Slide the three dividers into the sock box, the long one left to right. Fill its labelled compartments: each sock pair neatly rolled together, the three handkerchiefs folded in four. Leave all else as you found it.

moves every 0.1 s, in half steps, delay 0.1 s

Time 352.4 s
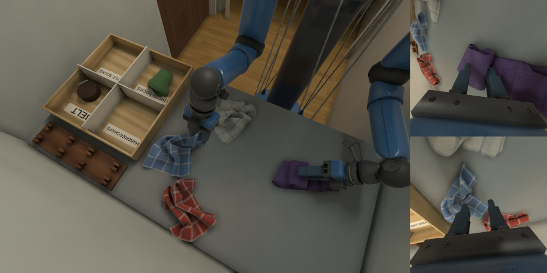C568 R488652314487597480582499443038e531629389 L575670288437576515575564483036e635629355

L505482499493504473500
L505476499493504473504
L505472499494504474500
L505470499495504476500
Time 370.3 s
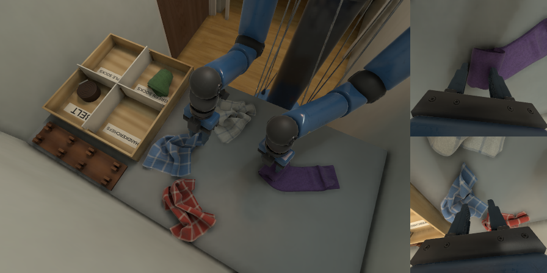C568 R488652314487597480582499443038e531629389 L550673296514598487570481431045e611625342

L500518500
hold
hold
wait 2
L502502501
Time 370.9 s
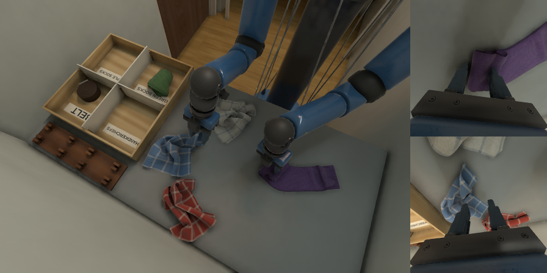C568 R488652314487597480582499443038e531629389 L550675296514598487569481431045e611625342

L503502499500500500493
L505500496
L506500494500498500485
L506500494
L506500494500500500490
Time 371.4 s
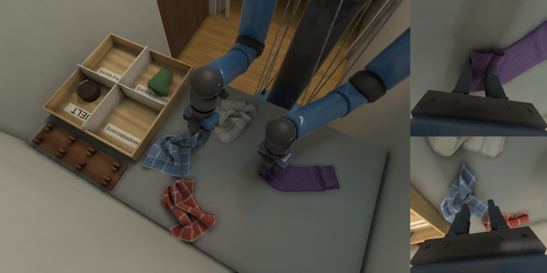C568 R488652314487597480582499443038e531629389 L551675295514598486570480431030e612625342

L507500495500502500490
L507502495500500500493
L506500494
L507500492500500500493
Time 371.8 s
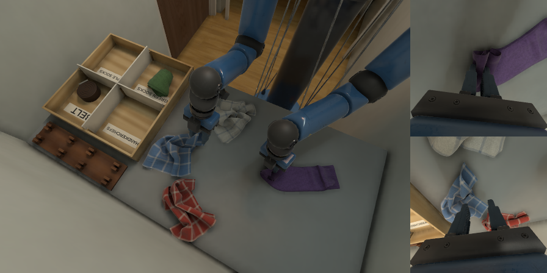C568 R488652314487597480582499443038e531629389 L552675294514598486570480431014e613625342

L508500491500500500493
L507500492500500500495
L504502498500500500495
L500502500500500500495
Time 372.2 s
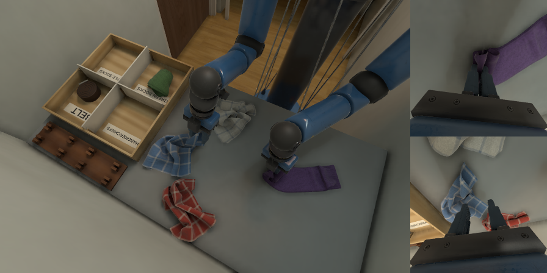C568 R488652314487597480582499443038e531629389 L554675293514598486570480431009e613625342

L500502500
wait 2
L501490498506496506500
L502480497510492510500
L502478497511488513500
